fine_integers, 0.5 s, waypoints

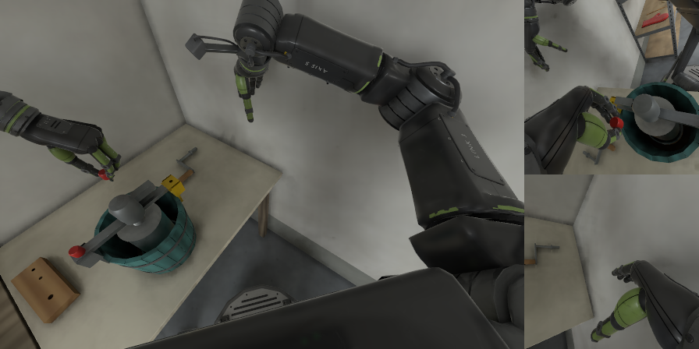R 554 -73 1150, 0 -1 -100, 100 0 0, 96, tips 15 -12 123, 21 106 124, 4 106 125, -13 107 122, -28 104 102. L 444 284 1093, -1 0 -100, 7 100 0, 13, tips 15 -32 124, 24 -61 126, 6 -59 125, -10 -43 56, -22 -41 51. Base. Camera 97 -14 1433, 60 -13 -79, -22 -98 0
55445,-7269,115006,22151,22164,-73,9600,1495,-1199,12308,2111,10566,12424,395,10619,12530,-1254,10669,12162,-2815,10436,10223,44433,28420,109309,-1081,-31276,-62,1342,1481,-3151,12426,2411,-6103,12576,631,-5883,12485,-992,-4261,5586,-2154,-4142,5117,0,0,0

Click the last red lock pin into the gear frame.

55486,-7351,114942,22158,22169,-55,9600,1493,-1193,12310,2112,10562,12425,393,10616,12531,-1256,10666,12164,-2816,10434,10224,47264,18803,106290,-4671,-30949,34,0,1781,-4752,11925,2215,-5085,12253,602,-5253,12186,-1005,-4208,5612,-2114,-4141,5125,-2,0,-2
